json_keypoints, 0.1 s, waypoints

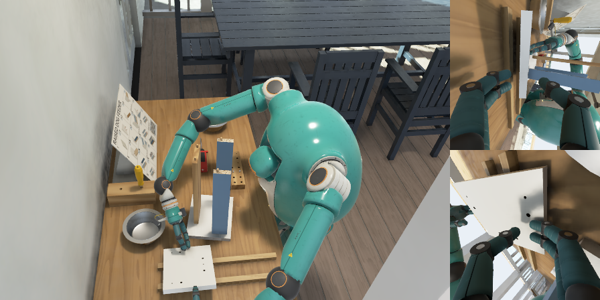R 463 121 50, -20 76 -62, -20 -65 -73, 15, tips 0 -17 145, 12 15 147, -12 15 147. L 460 352 98, -10 -93 -35, -4 -35 94, 45, tips 0 32 145, 12 -30 147, -12 -30 147. Base. Camera 541 918 1283, -19 -70 -68, -97 23 4
{"right": {"points": [486.5, 30.1, 124.8, 466.4, 132.5, 63.0, 459.6, 109.8, 37.5], "thumb": [0.0, -16.7, 145.1], "index": [11.5, 15.4, 146.7], "middle": [-11.5, 15.0, 146.6]}, "left": {"points": [472.0, 463.7, 140.0, 458.7, 340.6, 128.5, 461.0, 363.1, 67.7], "thumb": [0.0, 31.6, 145.3], "index": [11.5, -30.3, 146.6], "middle": [-11.5, -30.4, 146.7]}, "base": [0.0, 0.0, 0.000]}

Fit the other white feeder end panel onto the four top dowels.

{"right": {"points": [484.4, 30.7, 124.7, 465.3, 133.7, 63.1, 457.5, 108.4, 35.1], "thumb": [0.0, -16.9, 145.6], "index": [11.5, 22.3, 148.6], "middle": [-11.5, 15.4, 146.7]}, "left": {"points": [470.5, 454.8, 135.2, 457.6, 331.8, 123.9, 460.0, 353.8, 63.7], "thumb": [0.0, 31.6, 145.9], "index": [11.5, -30.7, 146.7]}, "base": [0.2, 0.0, 0.000]}
